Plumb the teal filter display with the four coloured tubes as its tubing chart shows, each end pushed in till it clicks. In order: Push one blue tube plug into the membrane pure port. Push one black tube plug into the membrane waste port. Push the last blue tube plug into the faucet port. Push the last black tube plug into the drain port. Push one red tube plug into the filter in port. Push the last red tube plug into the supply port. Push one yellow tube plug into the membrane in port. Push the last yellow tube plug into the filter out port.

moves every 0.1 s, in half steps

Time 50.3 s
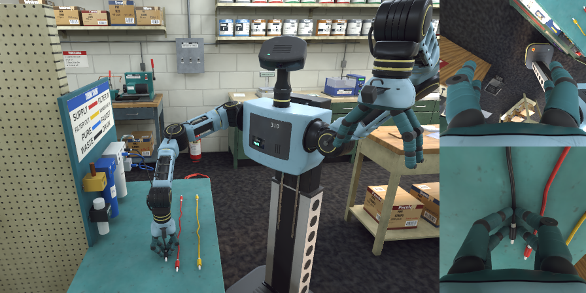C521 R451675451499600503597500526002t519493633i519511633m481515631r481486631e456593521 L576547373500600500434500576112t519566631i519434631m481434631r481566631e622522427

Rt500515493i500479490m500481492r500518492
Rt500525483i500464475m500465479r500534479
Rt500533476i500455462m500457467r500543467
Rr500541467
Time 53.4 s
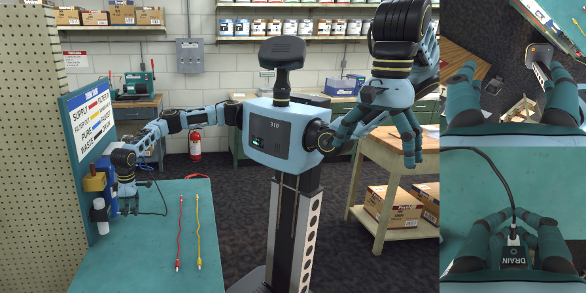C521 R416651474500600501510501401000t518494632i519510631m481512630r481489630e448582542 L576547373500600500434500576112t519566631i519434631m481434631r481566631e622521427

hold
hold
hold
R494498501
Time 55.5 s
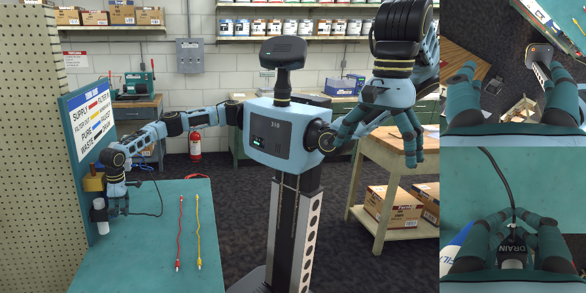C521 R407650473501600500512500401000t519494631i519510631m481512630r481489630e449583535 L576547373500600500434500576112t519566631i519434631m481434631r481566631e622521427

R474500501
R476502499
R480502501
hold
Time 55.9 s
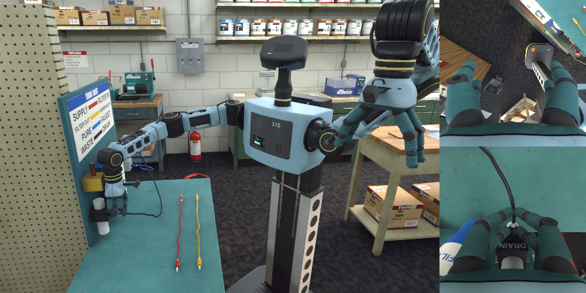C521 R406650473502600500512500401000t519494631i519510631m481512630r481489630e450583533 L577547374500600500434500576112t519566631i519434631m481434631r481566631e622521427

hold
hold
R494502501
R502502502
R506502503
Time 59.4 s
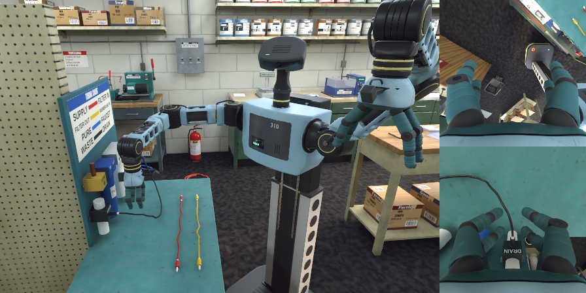C521 R424641474500600499511499401028t518477631i519522631m481522631r481478631e447577547 L576547373500600500434500576112t519566631i519434631m481434631r481566631e622522427

hold
hold
hold
hold
R502496502 L503496504
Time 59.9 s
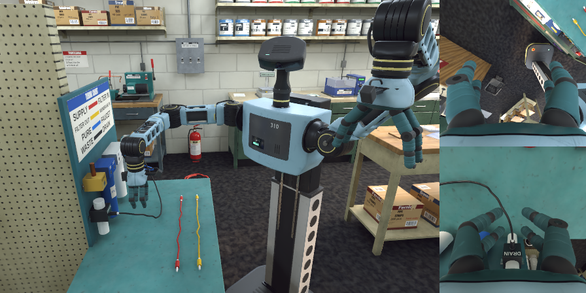C521 R426640475501600500511499401028t518477631i519522631m481522631r481478631e447577548 L576547373500600500434500576112t519566631i519434631m481434631r481566631e622522427

R502486502e500488500 L503486504e498486498
R502470502e500472500 L501470504e498470498
R501454504e500456500 L500454502e496454499
R501442504e500448500 L500440502e494446497
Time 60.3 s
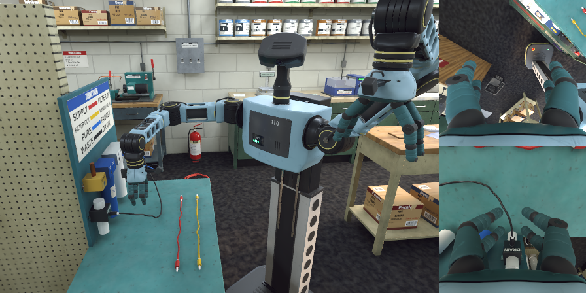C521 R426636475501600500511499401028t518477631i519522631m481522631r481478631e447573548 L576543373500600500434500576112t519566631i519434631m481434631r481566631e622518427

R500436502e500442500 L502436502e492444497
R502440502e500444498 L503440504e494446499
R502446502e500448498 L503446504e496448499
R502448502e500450498 L500448502e498448498
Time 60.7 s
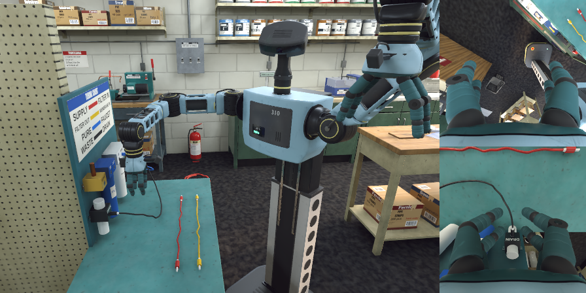C521 R426626475501600500511500401028t518477631i519522631m481522631r481478631e447564548 L576532373500600500434500576112t519566631i519434631m481434631r481566631e621509427

R500446502e500448498 L500446502e498446498
R500444502e500446498 L500444502e498446498
R500446502e500448498 L503446504e498446498
R502448502e500448498 L503448504e498448498
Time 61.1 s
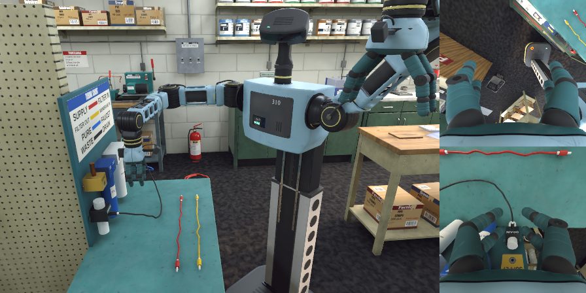C521 R426617475501600500511499401028t518477631i519522631m481522631r481478631e447554548 L575524373500600500434500576112t519566631i519434631m481434631r481566631e621499427

R502448502e500450498 L503448504e498448498
R502454502e500450498 L502454502e500450498
R500466502e500460498 L502466502e504458497
hold
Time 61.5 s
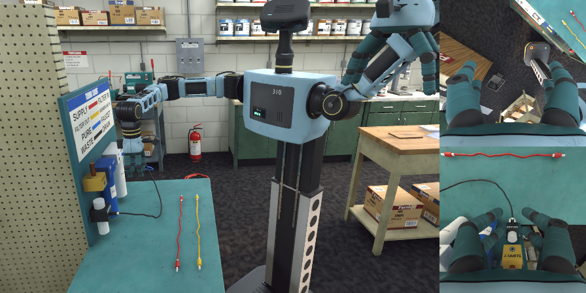C521 R426608475501600500511499401028t518477631i519522631m481522631r481478631e447546548 L576515373500600500434500576112t519566631i519434631m481434631r481566631e622491427

hold
hold
hold
R511502519500506500500 L501498504
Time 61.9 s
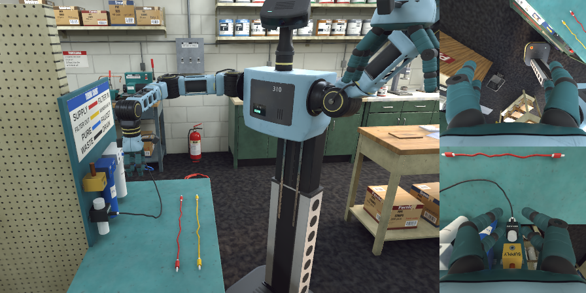C521 R426608475501600500511499401028t518477631i519522631m481522631r481478631e447545548 L576515373500600500434500576112t519566631i519434631m481434631r481566631e622490427

R521508538500514500500
R536516562500528500500
R547522583498540500500
R558528599500552500500
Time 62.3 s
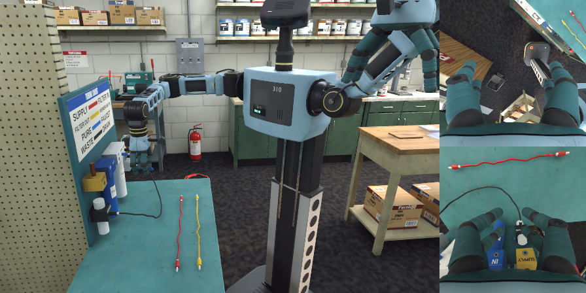C521 R430610481500600499501499400028t518477631i519522631m481522631r481478631e448546558 L576515373500600500434500576112t519566631i519434631m481434631r481566631e622490427

R561534611500564500500
R563534613500570498500
R561534611500574498500
R559532607500574498500
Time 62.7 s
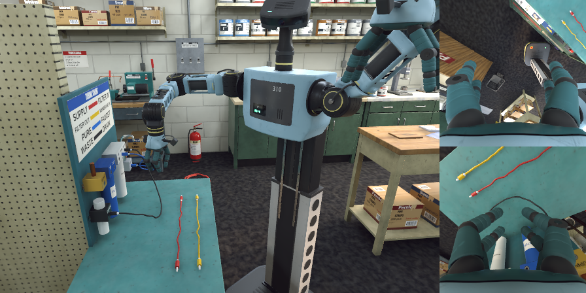C521 R441616502499600498459498409028t518477631i519522631m481522631r481478631e453547577 L576515374500600500434500576112t519566631i519434631m481434631r481566631e622490427

R556532606502576498500
R554536604502576498500
R552544602502574498500
R547566595500574498500
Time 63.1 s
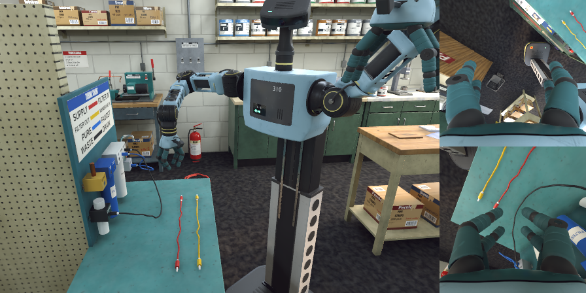C521 R450623520499600499423499436028t518477631i519522631m481522631r481478631e463546593 L576515374500600500434500576112t519566631i519434631m481434631r481566631e622490427

R539588584500574498500
R526612561500570498500
R513626541500564498500
R505626522500550500500
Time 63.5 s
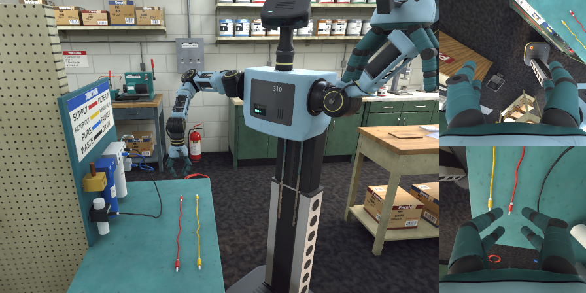C521 R455641531500600499404500473028t518477631i519522631m481522631r481478631e467547597 L576515374500600500434500576112t519566631i519434631m481434631r481566631e622490427

R499616510500538500500e464534454
R501594504
R500570500
R502540502500502502500
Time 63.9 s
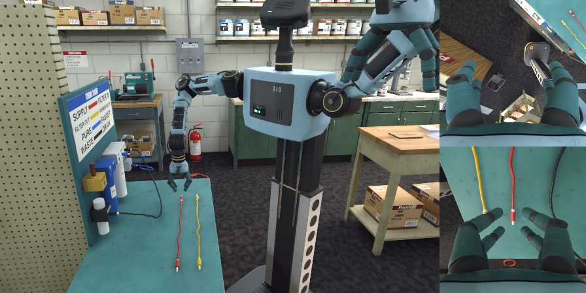C521 R455659532500600500401500490028t518477631i519522631m481522631r481478631e461553589 L575515373500600500434500576112t519566631i519434631m481434631r481566631e622490427

R502518502
hold
hold
hold
hold
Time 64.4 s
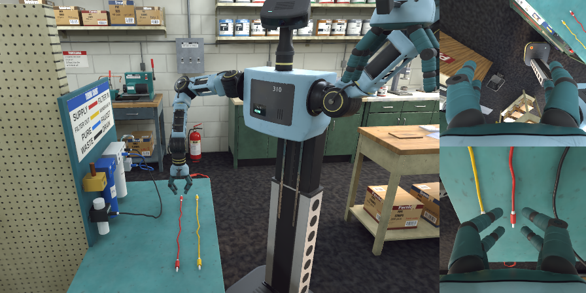C521 R455661533500600500401500490028t518477631i519522631m481522631r481478631e461554588 L576515374500600500434500576112t519566631i519434631m481434631r481566631e622490427

R500516500498500498500t500504500i500497500m500497500r500503500
R500536502496500499500t500506499i500488497m500489497r500511497
R500558502494500499500t500503500i500498500m500497500r500503500
R499568504494502499500t500508498i500486496m500486496r500514496
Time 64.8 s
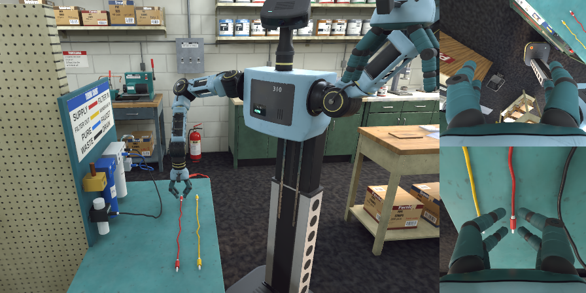C521 R455668532501600498401500490017t518482630i519516630m481516630r481484630e460556586 L576515374500600500434500576112t519566631i519434631m481434631r481566631e622490427

R498562502t500499501i500504501m500503501r500497501
R500548502
R500528502m500507502r500493502
hold
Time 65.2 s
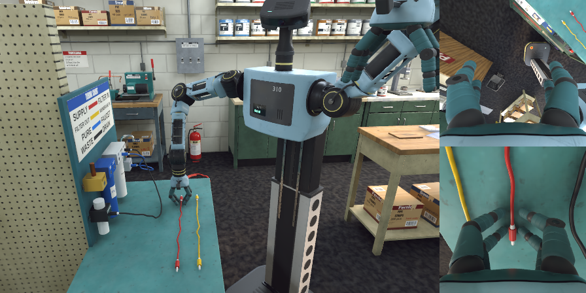C521 R454676533501600496400501491020t518481631i519518631m481517630r481482630e458560582 L575515373500600500434500576112t519566631i519434631m481434631r481566631e622490427

hold
Rt500505500i500496500m500498501r500503501
hold
Rt500505500m500497501r500503501
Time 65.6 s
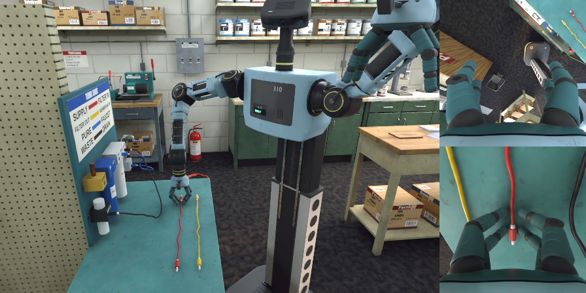C521 R454675533501600497400500491016t518484631i519516631m481517631r481483631e458560581 L576515373500600500434500576112t519566631i519434631m481434631r481566631e622490427

Rt500505500i500496500m500496500r500504500
Rt500505500i500496500m500495500r500505500
Rt500505500m500495500r500505500
Rt500505500i500496500m500495500r500505500
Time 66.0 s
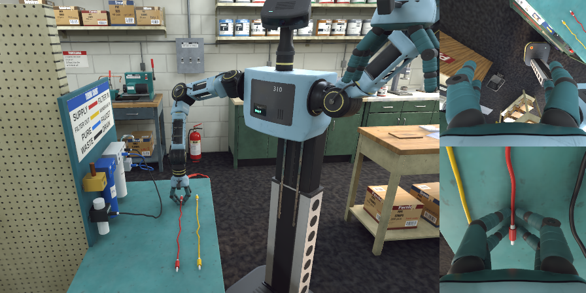C521 R455675533501600497400501491005t518491631i519512631m481514631r481485631e458560581 L576515373500600500434500576112t519566631i519434631m481434631r481566631e622490427

Rt500505500i500496501m500495500r500506500
Rt500505500i500496501m500500499r500503500
Rt500506499i500495500m500500499r500501499
Rt500507499i500493499
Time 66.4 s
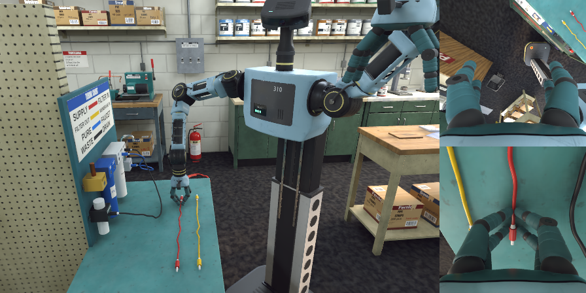C521 R455675533501600497400501491001t518493632i519511632m481514631r481486631e458560581 L576515373500600500434500576112t519566631i519434631m481434631r481566631e622490427

Rt500505499i500492499
Rt500514493i500480490m500483493r500518492
Rt500525484i500465476m500467481r500534480
Rt500533475i500455461m500457468r500543467
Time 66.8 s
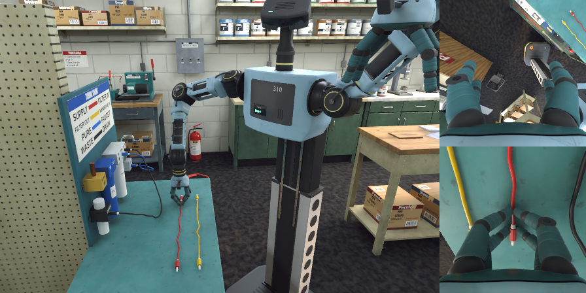C521 R455675533501600496400501491000t518493632i519509632m481513630r481489630e458560582 L576515373500600500434500576112t519566631i519434631m481434631r481566631e622490427

hold
Ri500457463
hold
hold
R500484502
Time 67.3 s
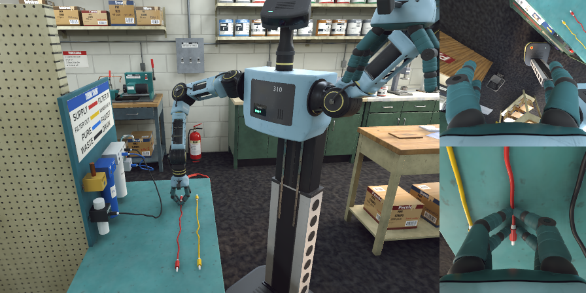C521 R455675533501600496400501491000t518494632i519508631m481512630r481490630e458560582 L576515373500600500434500576112t519566631i519434631m481434631r481566631e622490427

R500462502498498500500
R502428502500488500500
R504402503500476502500
R509376505500460502500
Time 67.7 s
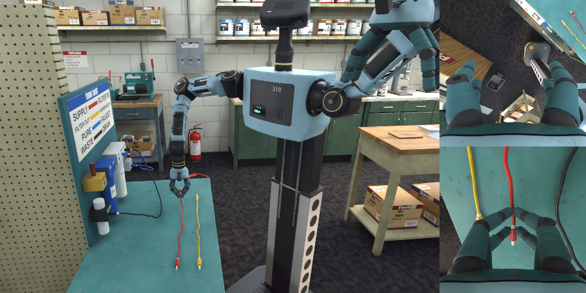C521 R455663533501600496402500482000t518494632i519508631m481512630r481490630e460555587 L575515374500600500434500576112t519566631i519434631m481434631r481566631e622490427

R510358503502446500500
R508348499502436500500
R501348490502428500500
R484362474502422500500
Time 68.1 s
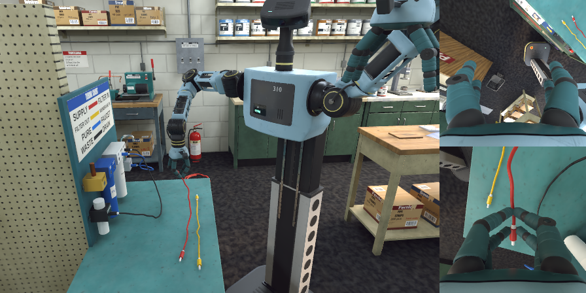C521 R455637532501600497415499447000t519494632i519508631m481512630r481490630e469546599 L576515374500600500434500576112t519566631i519434631m481434631r481566631e622490427

R468378456504420501500
R449402434502420502500
R435422418502420502500
R423438407502420502500e431504418
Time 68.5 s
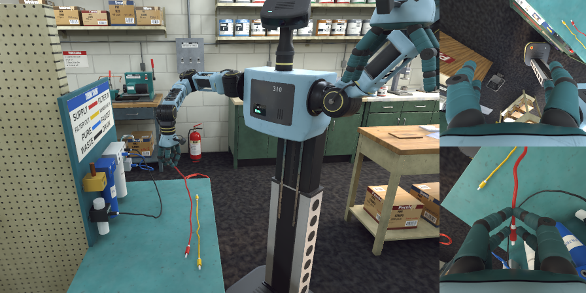C521 R446621521501600499449499414000t519494632i519507631m481512630r481490630e465546595 L576515374500600500434500576112t519566631i519434631m481434631r481566631e622490427

R416448400502422502500t500532477e431500406
R408454397500424502500e436496397
R402460398501428504500e443494391
R398480415499438504500
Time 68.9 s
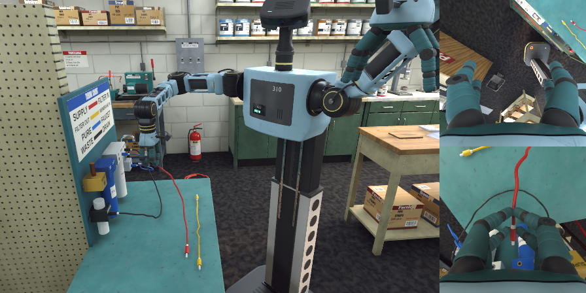C521 R429614503501600500492500400000t519494632i519507631m481512630r481490630e453546577 L575515373500600500434500576112t519566631i519434631m481434631r481566631e622490427

R399504437499450504500
R414522463498468502500
R435528482
R461520497
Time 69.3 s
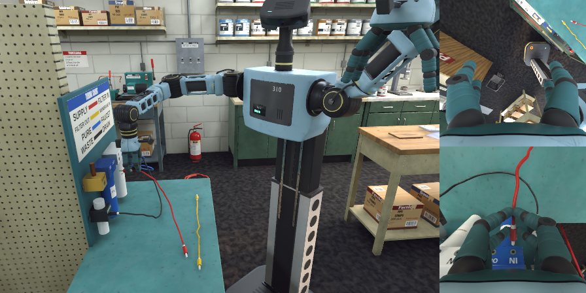C521 R415617496501600500510500400000t519494632i519507631m481512630r481490630e449547564 L575515373500600500434500576112t519566631i519434631m481434631r481566631e622490427

hold
R497504504
R500500502500500502500
hold
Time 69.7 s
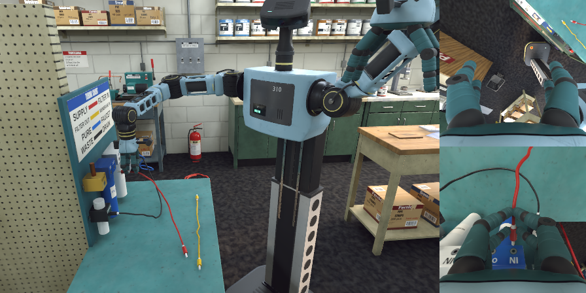C521 R414618496500600500510500401000t519494632i519507631m481512630r481490630e449548563 L576515374500600500434500576112t519566631i519434631m481434631r481566631e622490427

R500500502
hold
hold
hold
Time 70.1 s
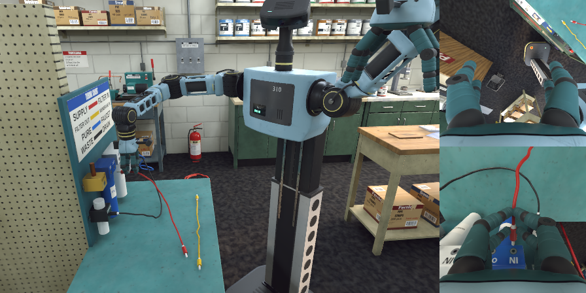C521 R414618496500600500510500401000t519494632i519507631m481512630r481490630e449548563 L575515373500600500434500576112t519566631i519434631m481434631r481566631e622490427

hold
R490498501500498498500
R480498501501498494500
R474498499501498494500
R473498497501498496500
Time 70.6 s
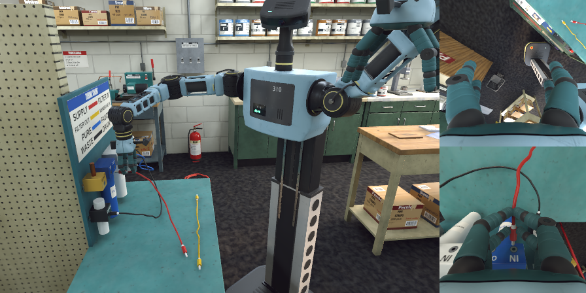C521 R412618496502600500511500401000t519494632i519507631m481512630r481490630e448548560 L576515374500600500434500576112t519566631i519434631m481434631r481566631e622490427

R478498499
R484498500
R488498502
R490498501
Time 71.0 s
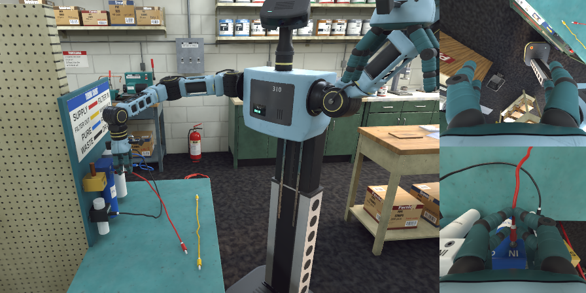C521 R408618496504600501512500401000t519494632i519507631m481512630r481490630e448548558 L575515373500600500434500576112t519566631i519434631m481434631r481566631e622490427

hold
hold
hold
R490500501
